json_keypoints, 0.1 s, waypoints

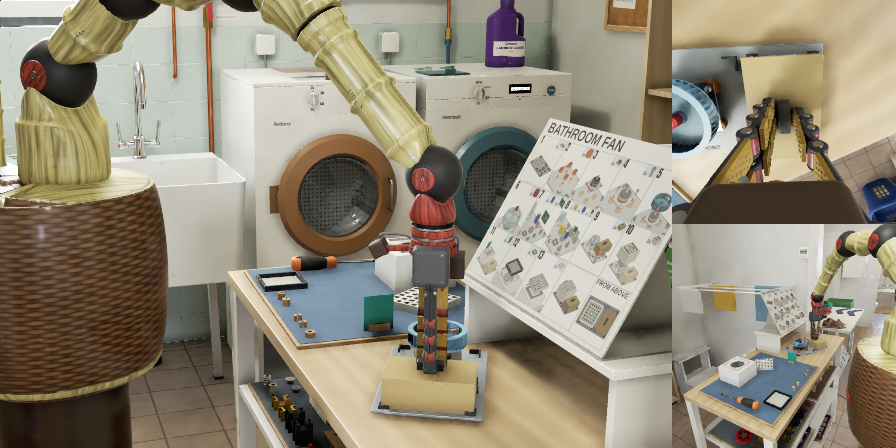R 317 -650 76, 1 0 -100, -75 -66 0, 21. Base. Camera -640 -1631 616, 60 76 -24, 78 -62 0
{"arm": {"points": [315.6, -649.4, 196.3, 332.0, -636.2, 76.4, 301.1, -663.6, 76.3]}, "base": [0.0, 0.0, 0.000]}

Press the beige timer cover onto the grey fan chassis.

{"arm": {"points": [316.9, -649.4, 205.1, 332.7, -636.2, 85.1, 301.7, -663.6, 85.1]}, "base": [0.3, -0.9, 0.000]}
